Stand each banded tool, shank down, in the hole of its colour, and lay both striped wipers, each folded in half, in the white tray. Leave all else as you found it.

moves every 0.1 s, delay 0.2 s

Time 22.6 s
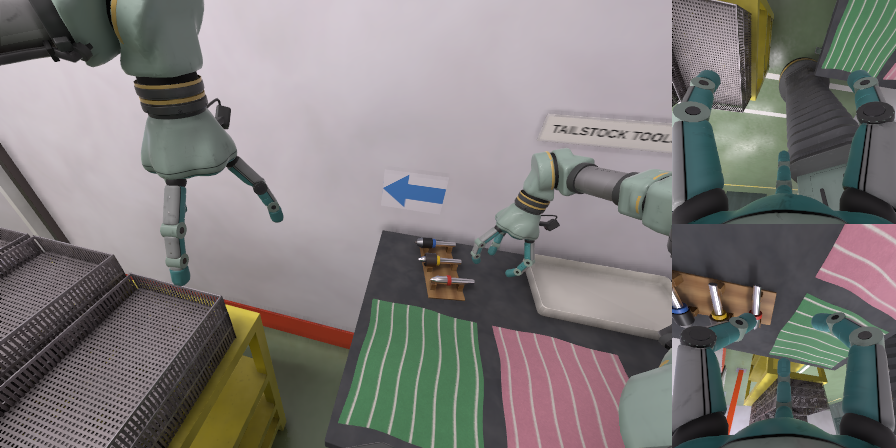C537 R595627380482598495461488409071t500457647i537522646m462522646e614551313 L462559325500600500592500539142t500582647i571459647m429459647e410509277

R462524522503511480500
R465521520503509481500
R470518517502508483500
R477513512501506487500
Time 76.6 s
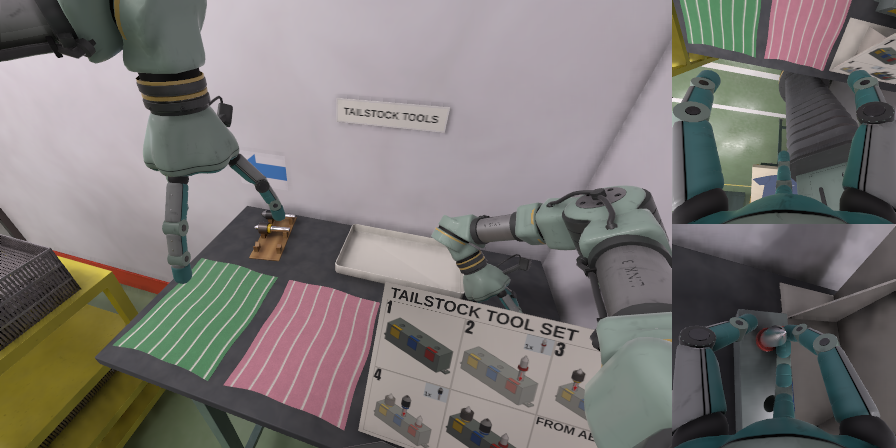C537 R597641342550563441431489429022t500459646i508501647m493503647e596561329 L462558325500600500592500539142t500582647i571459647m429459647e412509278

R498496501 L490502497500495499500t500492500i493504500m507504500
R495492499502499501500 L478505494500490497500t500488500i489506500m511506500
R492481501504499502500 L463509491500484495500t500489500i490506500m510506500
R491469506506499504500 L454511488500481494500t500492500i491505500m509505500
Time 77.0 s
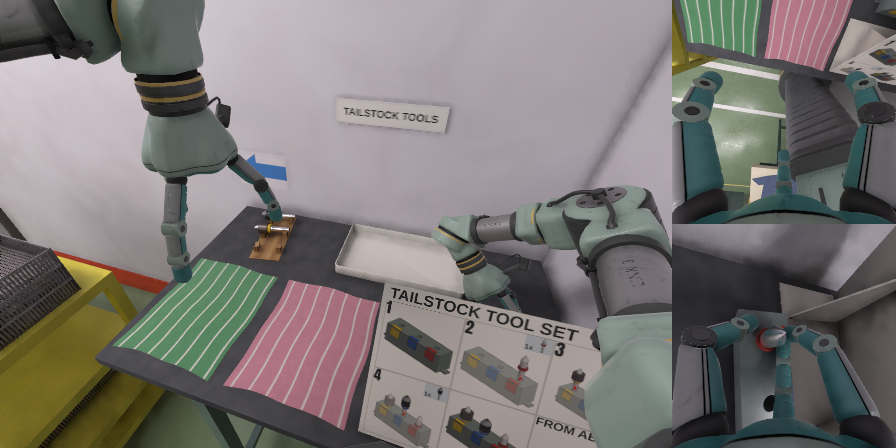C537 R596641342550563441431489429021t500459646i506501646m492503647e596561329 L461559325500600500591500541138t500577647i567462647m433462647e411509277

R489459510508499505500 L449512486500479493500t500494500i490506500m510506500
R488455510508499507500i506506503m505509501 L448512484500478493500t500495500i490506500m510506500
R485453509507495509500t500499500 L449512484500477493500t500494500i492505500m508505500
R482453510507491510500i506507504 L449512484501477493500t500493500i496502500m504502500
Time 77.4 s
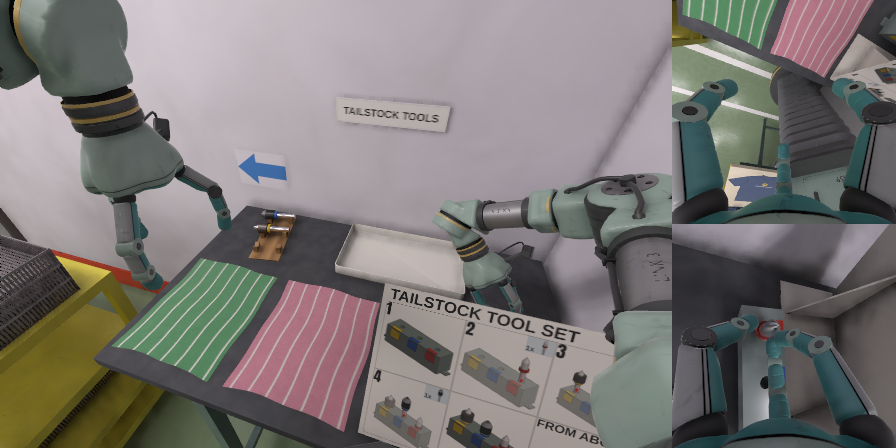C537 R593632344548569446433490427024t500459646i500496642m488492645e600556326 L446563321507600501580494559110t500566647i554469647m446469647e397514270

R478455511507486511500t500498501m502503500 L450512485500477493500t500492500i498501500m502501500
R476458512507483512500 L449512486500477493500t500501500i495503500m505503500
R474460512507482512500t500499500 L449513486500477493500t500491500i482511498m518511498
R475461512507481512500 L449513486500477493500t500497500i500500499m500500499
